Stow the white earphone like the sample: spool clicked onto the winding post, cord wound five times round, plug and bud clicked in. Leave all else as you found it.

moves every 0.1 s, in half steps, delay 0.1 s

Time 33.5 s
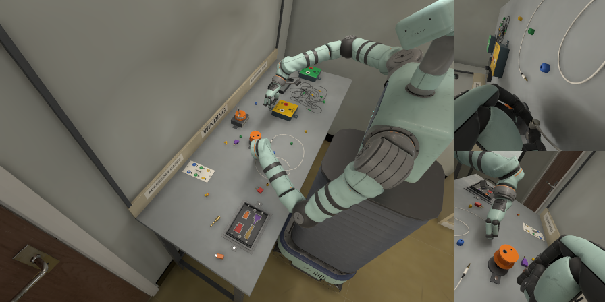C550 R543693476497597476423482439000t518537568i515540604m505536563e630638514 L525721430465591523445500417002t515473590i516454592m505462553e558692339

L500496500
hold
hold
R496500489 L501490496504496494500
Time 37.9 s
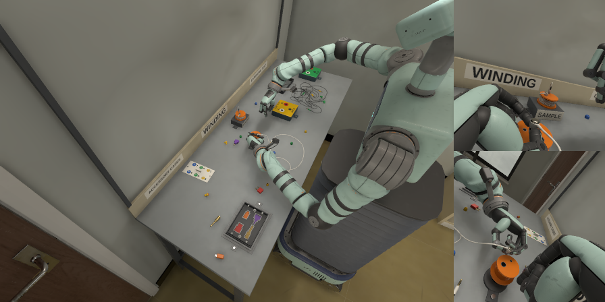C550 R537695467497597476423482439000t518537568i515540604m505536563e623639511 L526709448534541584590513458002t516473590i516454591m505462553e572697339

L509504518503500503500e480494503
L505506509503500503500e481494500
L503506503e489496498
L502500499e494498500
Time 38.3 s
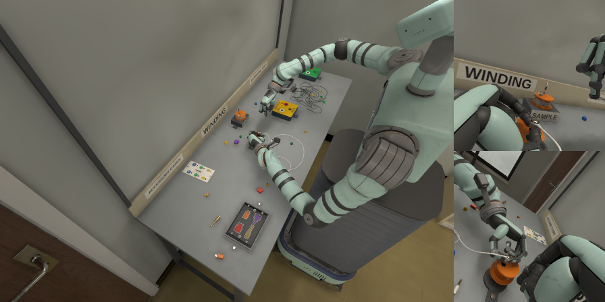C550 R537695467497597476423482439000t518537568i515540604m505536563e623639511 L527711452533540586589516458002t516473590i516454591m505462553e569696340

Le498500501
hold
hold
R495502487497500503500 L502498499
R487510475492500507500 L502500499
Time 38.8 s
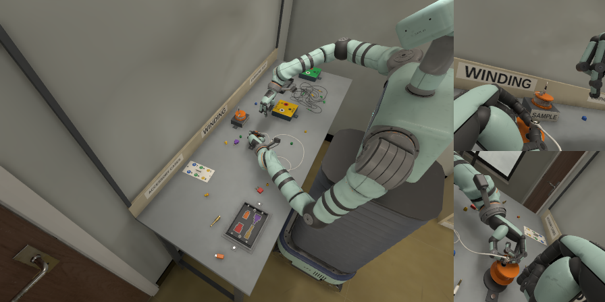C550 R536695467497597475423482439000t518537568i515540604m505536563e623639511 L527711452533539586589516458002t516473590i516454591m505462553e568696340

R477518459487500511500 L501502497t500496498
R469524449483498517500 L499502498
R472526451485498516500 L499502498
R479524459488500513500 L502502499
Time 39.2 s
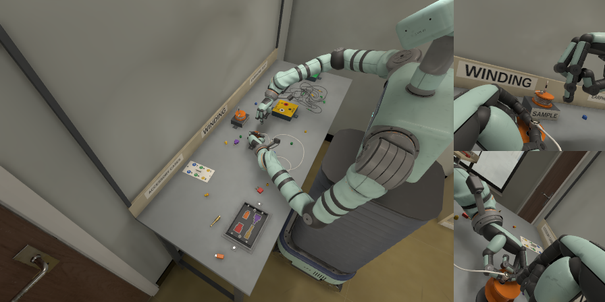C550 R531700457488593465426468441000t518537568i515540604m505536563e620649507 L527712452533540586589516458002t516473590i516454591m505462553e568696340

R487522469 Lt499496499
R492522477 Lm500500501
R496520489 Lt499495498i501505497
R500516494 Lt500494497i501506497m500500499
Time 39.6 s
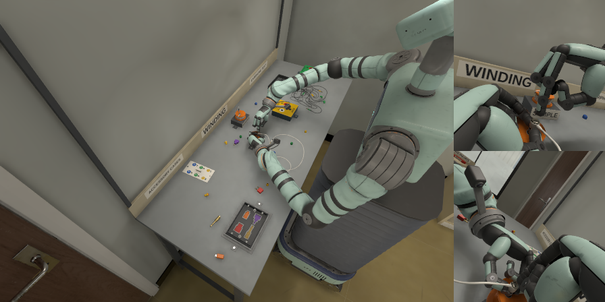C550 R527706451484591461427463442000t518537568i515540604m505536563e618657501 L527713452533539586589516458002t516473591i516454591m505462553e567696340

Lt500493497m500500499
R502502499500500500500i499503501 Li501507496
L502498499t500492497
hold
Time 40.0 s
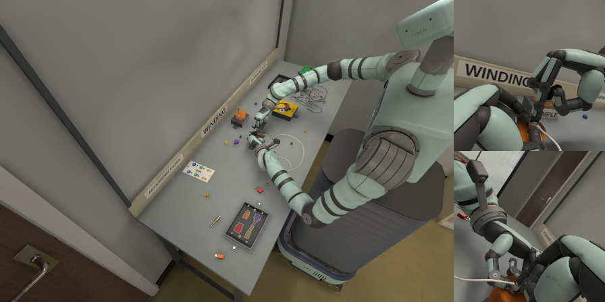C550 R527707451484591461427463443000t518537568i515540604m505536563e618658500 L527713452533540586589516458002t516472591i516454591m505462553e567696340

Ri499502501 Lt500494498i501506497
Lt500498499i501502499
Ri500501500 Lt500501500i500499500
Ri500498499 Lt500502500i500499500
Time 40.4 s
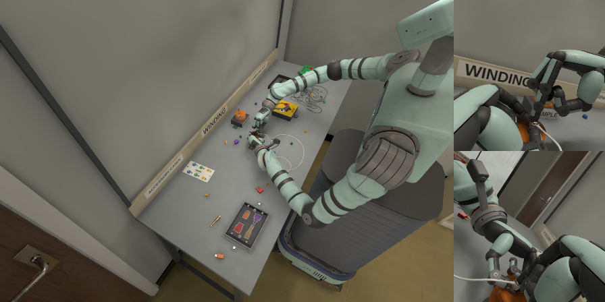C550 R527707451484591461427463443000t518537568i514542605m505536563e618659500 L527713452533540586589516458002t516473591i516454592m505462553e567696340

R503500497i500497499 Lt500502500i500498500
Lt500503500i500498500
Ri500497499 Lt499506500i499493500m500500502
Ri500497499 Lt498509501i498492500
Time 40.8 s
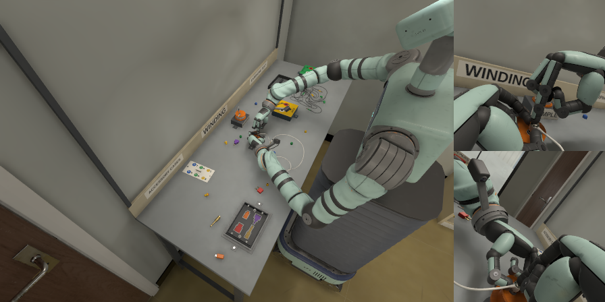C550 R527708451484591461427463442000t518537568i514540605m505536563e618659500 L527713452533540586589516458005t516475590i516451592m505462553e567696340

Lt498509501i499493500m500501507
Lt497507500
Ri500501500 Lm500500509
Lt499499500m500499509
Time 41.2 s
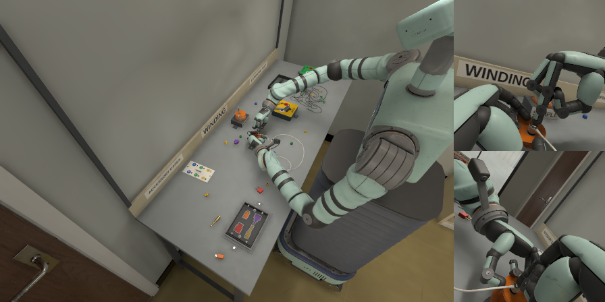C550 R527708451484591461427463442000t518537568i515538604m505536563e618659500 L527713451533540586589516458017t514483591i514443592m505464558e568696340

Lt501495500m500500508
R500498500 Lt501494500m500499507
Ri500501501
R500500500 L499502496m499498505
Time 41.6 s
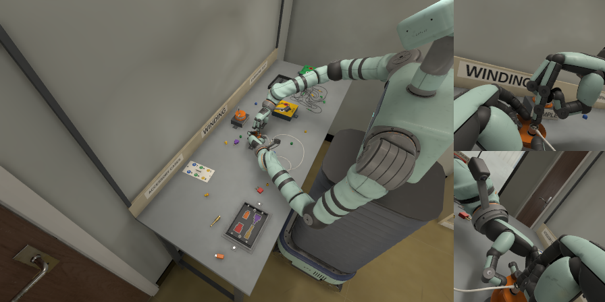C550 R527708451484591461427463442000t518537568i515539604m505536563e618659500 L527712451533540586589516458015t514481591i514443592m506464563e568696339

L497502491t501496499
R500500500 L493502488
R500500500 L492502484t500499500
R499500498 L491502482t500501500
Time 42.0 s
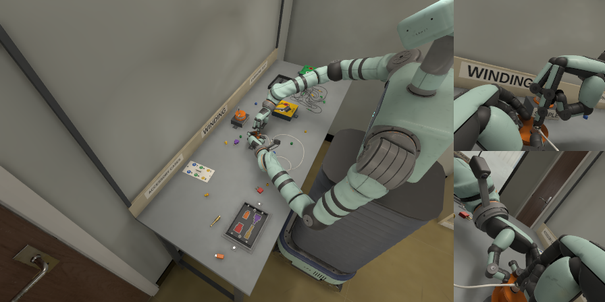C550 R528708451484591461427463442000t518537568i515540605m505536563e618659500 L527712450533540586589516458011t515477590i514443592m505463567e567695338

R499500498 L493502481t500501500
hold
L501498496m500499500
Lm500500498
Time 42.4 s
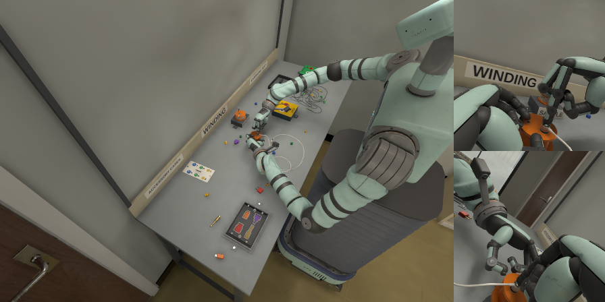C550 R527708451484591461427463442000t518537568i515540604m505536563e618659500 L525713447533540586589516458013t514478590i514443592m505463568e566695335

Ri499501500
Lm500501498
Lm500500498
Ri499501501 Lm500500498
R502504499i499502501 Lm500500498
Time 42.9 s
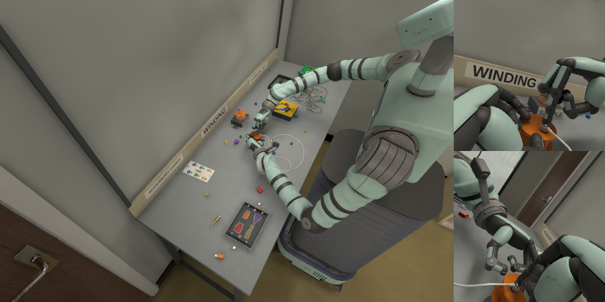C550 R527708451484591461427463442000t518537568i514540604m505536563e618659500 L525713447533539586589516458012t514478590i514443592m505463565e565695335

R502510499i499501500
R501510497i500499500 Lm500501499
R501514497500500500500 Lm500501499
R502516499i499500500
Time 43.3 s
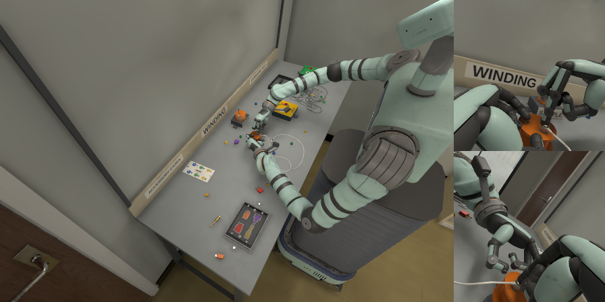C550 R527709451484591461427463442000t518537568i514541605m505536563e618660499 L526713447533539586589516458012t514478590i514443592m505463563e565695335

R502522499i500499500
R502526499
R502530499
Ri500498499
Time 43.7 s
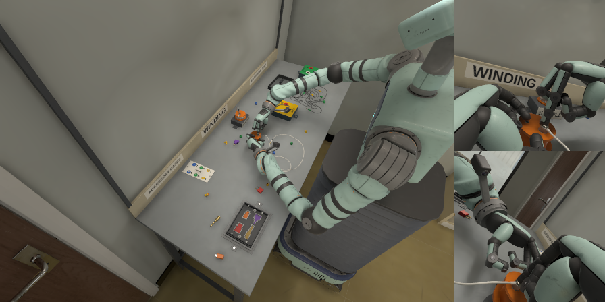C550 R527709451483590460428461443000t518537568i514541605m505536563e618661498 L526712447533539586589516458012t514478590i514443592m505464563e565695335

hold
R498500501502500499500
hold
hold
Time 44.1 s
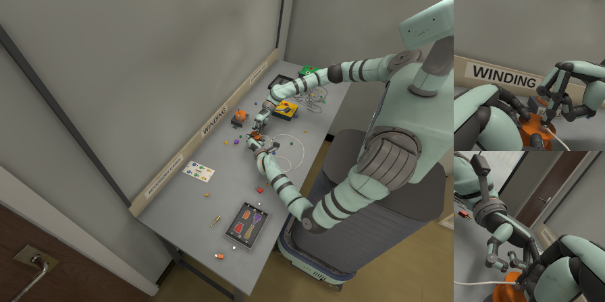C550 R527709451483590461428462443000t518537568i514540605m505536563e618661499 L526713447533539586589516458012t514478590i514443592m505464563e565695335

R504502499i500499500
R504502499500500500500i500499500
Ri500499500
R504496501502500499500i499500500 L501492497
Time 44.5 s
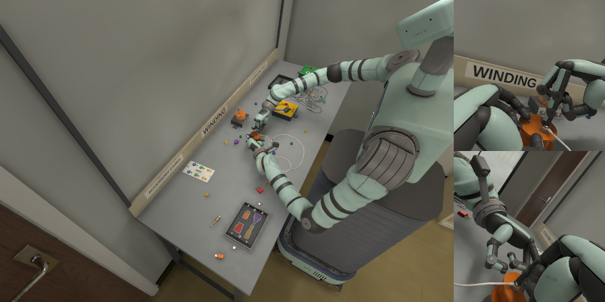C550 R527709451483590461427462443000t518537568i515539604m505536563e618661499 L525713447533539586589516458012t514478590i514443592m505464563e565695335

R506482506 L500480494
R509464518501500497500 L503468490494500502500t500499500i500501499
R514446533i500501500 L507464489486500507500t500497499i500503498m500500499
R523442551500502494500 L510464488476500511500t500499500i500502500m500499500
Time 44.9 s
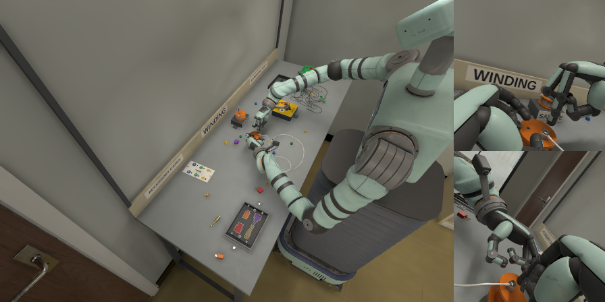C550 R527705453484591461427463443000t518537568i515540604m505536563e619658501 L525709446533541585589516458012t514478590i514443592m505464563e568696335

R532454571500506489500 L510468488470500511500t500499500i500501500e514504514
R535464585500508487500i500501501 L511472490469498513500t500497499i500503499m500500499e492498507
R536470589499508485500i500501500 L512474491469498513500t500500501i500501500m501500500e481494505
R536470589500508483500 L512474491469500513500t500499500i500501500m500501500e476494511
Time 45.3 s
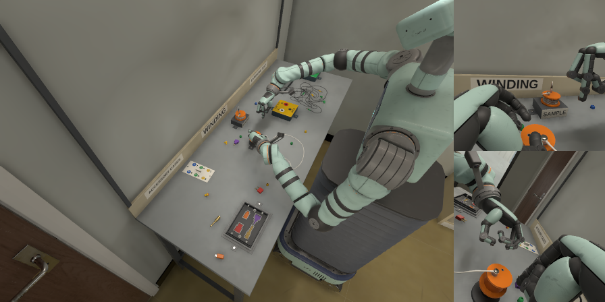C550 R534696468489592462422468446000t518537568i515538604m505536563e626649509 L527703443528560575588514455009t515476590i515445591m505463562e572697337

R538470588500506483500i500502501 L512474491468500512500t500497499i500503499m500500499e476494517
R537472586501506485500i500499500 L515478495468498512500t500501500i500500501m500500501e469490520
R534472581502508487500i500499500 L516484498467498514500t500498499i500503499m500500499e468488524
R529476568500506489500i499500500 L518490502467500514500t500501501i500499501m500500501e475490532
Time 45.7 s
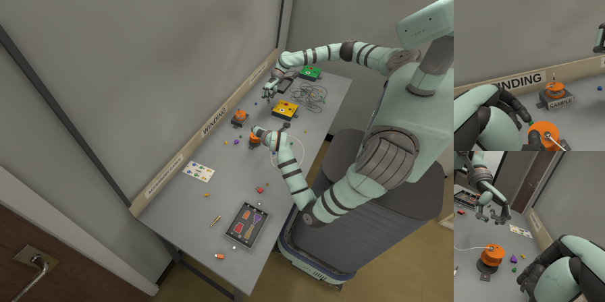C550 R542690488498593462416477450000t518537568i515540605m505536563e633642514 L529699441521579558588512453006t515474590i515447591m505464561e567695340

R521482548501504491500i500501500 L519494506468500512500e473488537
R514488527 L519500510468500512500e469486539
R506492511 L520508514469500513500e471484542
R501496502499500498500 L524512519469500513500e475482547
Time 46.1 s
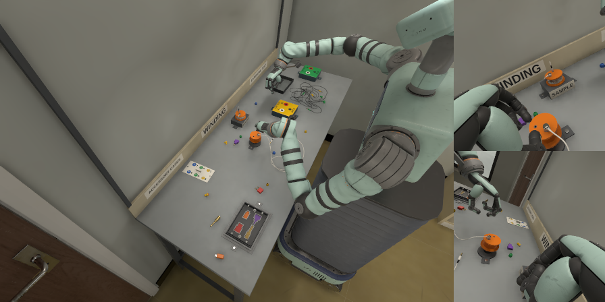C550 R547686500502593463413483453000t518537568i515539604m505536563e635637515 L533699442512592538587509451007t515475590i515446592m505464562e561693348

L525516521468500512500e478480552
L525518521468498512500e484480557
L525518523468498512500e489480559
L525518523469500513500e498480560
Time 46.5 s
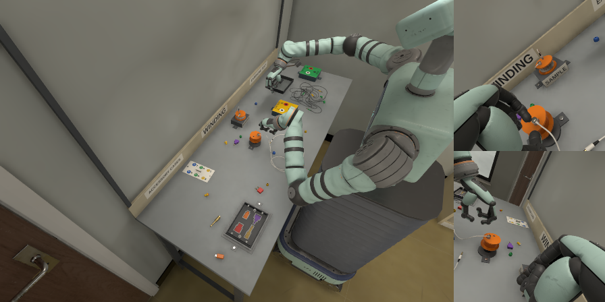C550 R547686500503593462413483453000t518537568i515540604m505536563e635637515 L538703447502599514587505450007t515475591i515446592m505464562e557689359

R501496496 L525518521469500513500e515482560
L525520521470500511500e520482561
L525524521470500511500e512478557
L519532519476500511500e500476547
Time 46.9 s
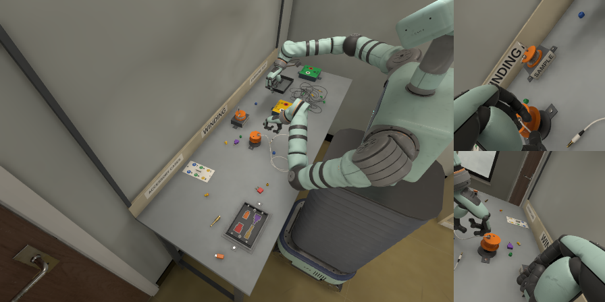C550 R547686500503593462413483453000t518537568i515540604m505536563e635637515 L543708451493599490586502450007t515475591i515446592m505464562e559685372

L512540510486500507500e486478526
L504542501e483484511
L501536497498500501500e488492502
L501524497
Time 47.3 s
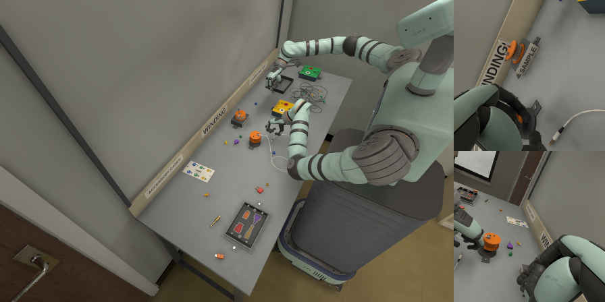C550 R547686500503592462413483453000t518537568i515540604m505536563e635637515 L545717454487596477587500450007t515475591i515446592m505464562e558681378

L501510497
L501500497
hold
hold
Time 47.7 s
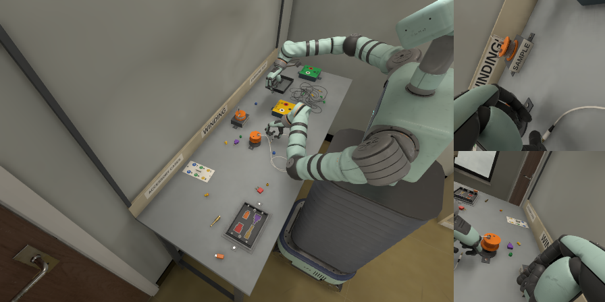C550 R547686500503593462413483453000t518537568i515540604m505536563e635637515 L545720454486596477587500450007t515475591i515446592m505464562e557681378

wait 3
R501496496
hold
hold
L501506497
L502516499
L500518500500502500500
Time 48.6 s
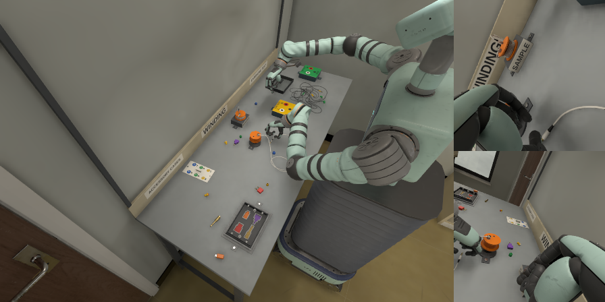C550 R547686500503593462413483453000t518537568i515540604m505536563e635637515 L545721454487596477587500450007t515475591i515446592m505464562e557681378

L500516500502504499500
L501510497
hold
hold
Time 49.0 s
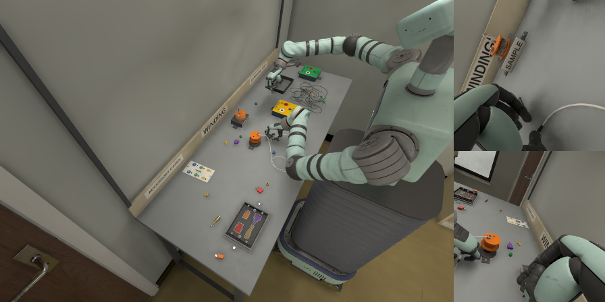C550 R547686500503593462413483453000t518537568i515540604m505536563e635637515 L546725454486597478586500448007t515475591i515446592m505464562e557681378

hold
L499496498
R501496497 L499494496
hold
hold
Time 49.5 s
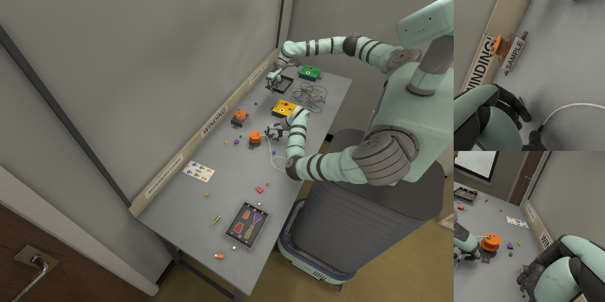C550 R547686500503593462413483453000t518537568i515540604m505536563e635637515 L545725454486597478586500448007t515475591i515446592m505464562e556681378

hold
L499504498
L499510498
L501512497
L501510497
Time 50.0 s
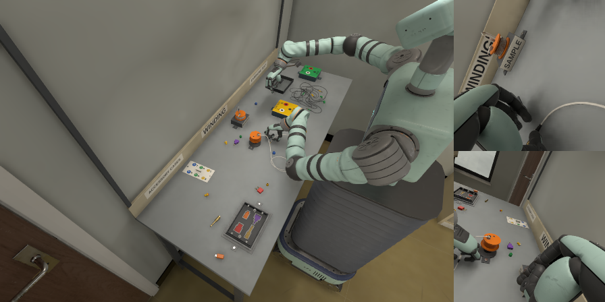C550 R547686500503593462413483453000t518537568i515540604m505536563e635637515 L545726454486597478586500448007t515475591i515446592m505464562e556681378

L501506497
hold
hold
Lt500496501i500504501
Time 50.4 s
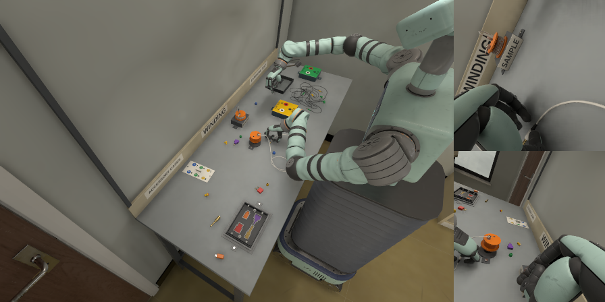C550 R547686500503593462413483453000t518537568i515540604m505536563e635637515 L545728454486597478586501448007t514475590i515446591m505464562e557681378

hold
Li500504501
L501502496i501504501
Lt501498500i501504501
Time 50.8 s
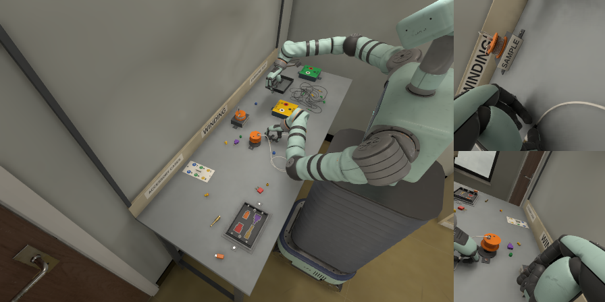C550 R547686500503593462413483453000t518537568i515540604m505536563e635637515 L545728454486597478586501448001t514471590i515450591m505464562e557681378

Li500504501
Lt500497500i500504501
Lt500497500i500504500
Lt500501500i500500501
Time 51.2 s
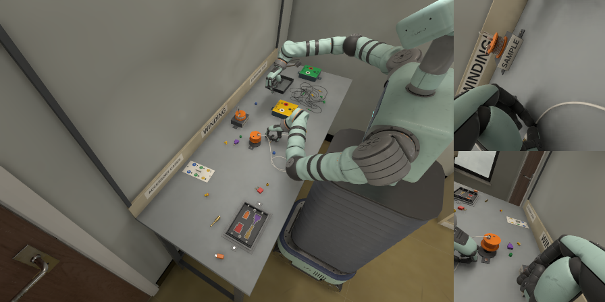C550 R547686500503593462413483453000t518537568i515540604m505536563e635637515 L545728454486597478586501448000t514469590i516454591m505464562e557681378

Lt500499499i500501499m500500499
Lt501497498i501503498m500500497
hold
Lm500500497
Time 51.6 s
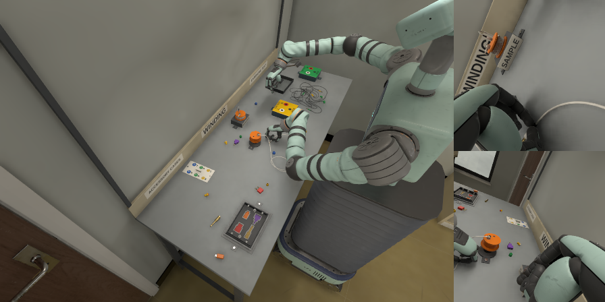C550 R547686500503593462413483453000t518537568i515540604m505536563e635637515 L545728454486597478586500448000t514469590i516455590m505464561e557681378

Lm500500497
hold
hold
Lm500500497
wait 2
Lm500500498
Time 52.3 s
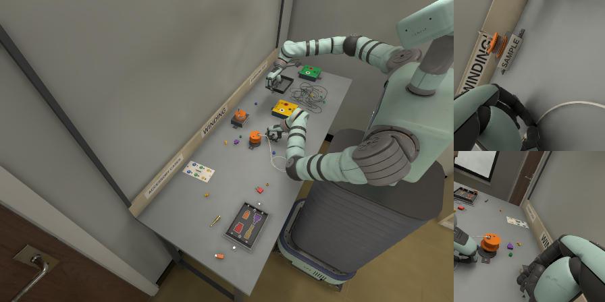C550 R547686500503593462413483453000t518537568i515540604m505536563e635637515 L545728454486597478586501448000t515469590i516455590m505464555e557681378

hold
hold
L501494497t501496498i500504499m500499499
L501484497
L501478497
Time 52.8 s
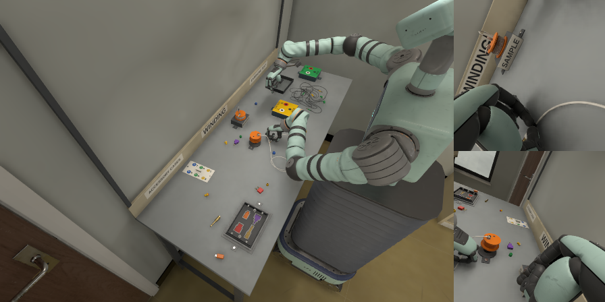C550 R547686500503593462413483453000t518537568i515540604m505536563e635637515 L545727454486597478586500448000t515469590i516455591m505463553e557681378

L501478497t500498499i500502499e495494504
L501476497m500500502
L501478497m500500503
L501486497
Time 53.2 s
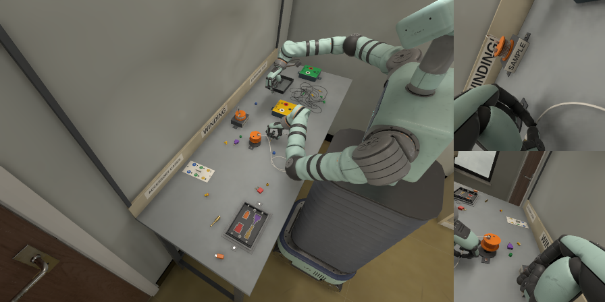C550 R547686500503593462413483453000t518537568i515540604m505536563e635637515 L545723454486597478586500448000t515469590i516455591m505463554e556680378

Lm500500502
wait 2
Rt500501502i499503501
Rt499499515i499515504m500501509
Rt497484532i500532504m499512529
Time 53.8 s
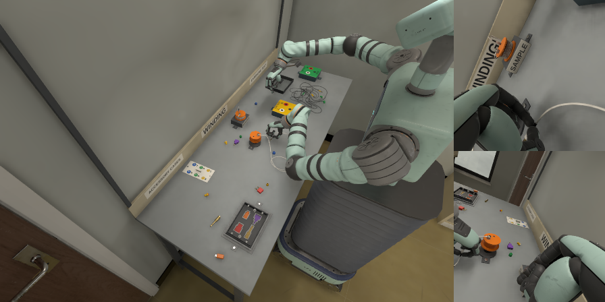C550 R547686500503593462413483453000t518537569i514541605m505536563e635637515 L545722454486597478586500448000t515469590i516455591m505463556e556680378

Rt496464534i502540500m499531539
Rt496455522i504535496m499549532
Rt498466507m500539516
Rt499482499m500527503
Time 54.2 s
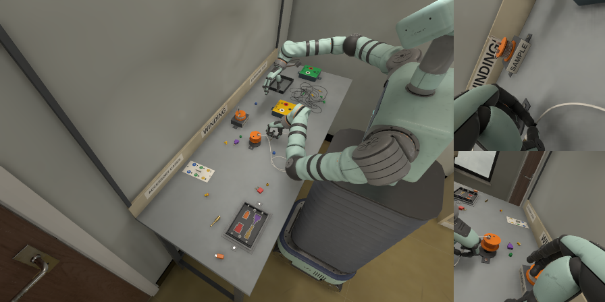C550 R547686500503593462413483453063t514501605i516583606m504571605e635637515 L545722454486597478586500448000t515469590i516455591m505463556e556680378

Rt500493498
Rm500506499
hold
Rt500504501i500496501m500498500 L501496497
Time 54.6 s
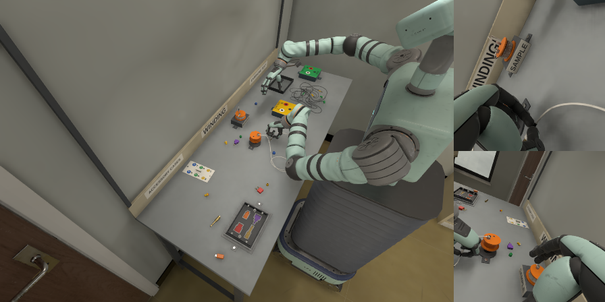C550 R547686500503593462413483453081t513490603i518589604m504589605e635637515 L545722454486597478586500448000t515469590i516455591m505463556e556680378

Rt500509501i500490501m500495500 L508486497
Ri500491501m500494500 L516472496504498501500
Rm500495500 L526452495507498502500e501500502
Rm500495500 L537432495510498503500e498496505
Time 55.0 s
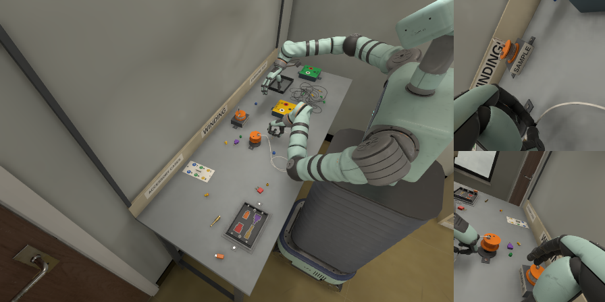C550 R547686500503592462413483453071t513498604i517580605m504584605e635637515 L548718454487597480586501449000t515469590i516455591m505463556e557681377

Rm500496500 L545418495513496502500e502494512
L551410494513496502500i501503498e508494516
L545402490514496503500t501497499m500500499e513496519
L536398483516498503500t501496499i501504498m500500498e520500514
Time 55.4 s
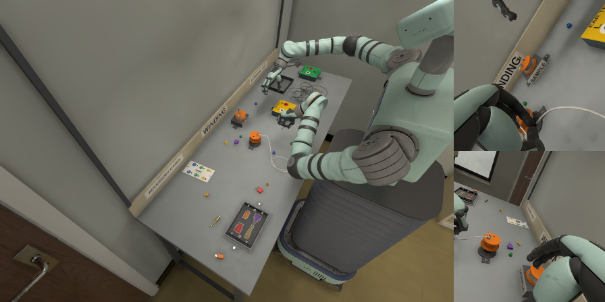C550 R547686500503593462413483453068t513499604i517579605m504580605e635637515 L556703454486598488587507451000t514469590i516455591m505463556e558681379

L516398473515502501500t501495498e525508504
L493402464515506499500m500500498e538520495
L466412453514510497500i501505498e527520486
L446424445512512498500e496512478
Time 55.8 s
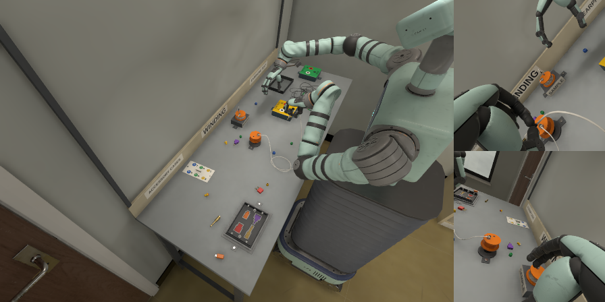C550 R547686500503592462413483453068t513499604i518579605m504580605e635637515 L559679448486599502586513450000t515469590i516455591m505463554e564683380

L433434443510512498500
L427442444510514498500
L425444444509514497500e447490472
L426444442508514497500e451488475
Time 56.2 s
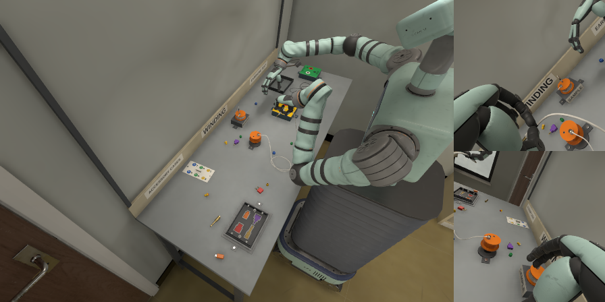C550 R547686500503593462413483453068t513499604i518579605m504580605e635637515 L544665436489599512580516443000t515469590i517456591m505463553e560684374

L428444441508514499500e437480467
L430444440508512499500e412466444
L430446436507508502500e397452420
L431448431507506502500e404446405
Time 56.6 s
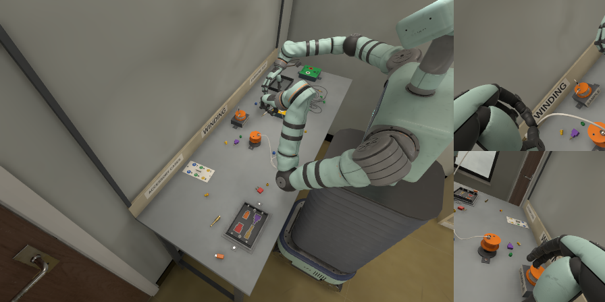C550 R547686500503593462413483453068t513499604i518579605m504580605e635637515 L527654424492598519575518436000t515469590i517456591m505463553e546680366

L434452428505502502500t501496498i500504498m500499499e424448400
L439452424506500504500t501495498e442448398
L442454421505496507500e460452395
L444458420503494509500m500500501e479464412
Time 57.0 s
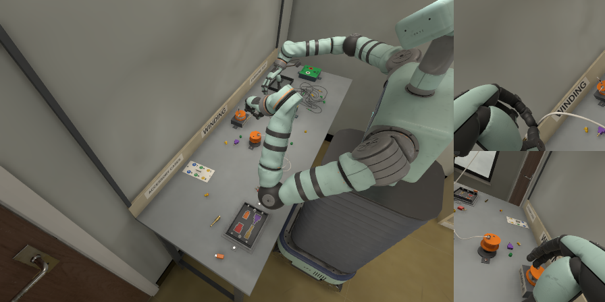C550 R547686500503593462413483453068t513499604i518579605m504580605e635637515 L513644409490597523573523436000t515469591i517456592m505462553e528668344

L447460417502490510500t501496498e496482436
L451464416502486512500t501495498i500504497e506494451
L454468413501482515500i500505497e512498455
L455472410499480515500t501494497m500500499e514502461
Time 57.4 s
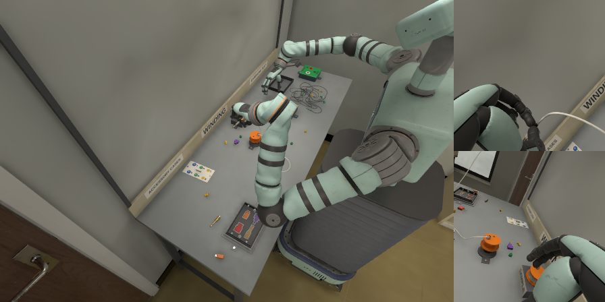C550 R547686500503593462413483453068t513499604i518579605m504580605e635637515 L501635391480595524576531442000t515469591i517456592m505462554e526662328

L457472409497478516500e512504468
L459472409497476516500e512508474
R498498488504500501500 L459472409497474516500e513510483
R491502474507498502500 L459474409497474516500e514514491
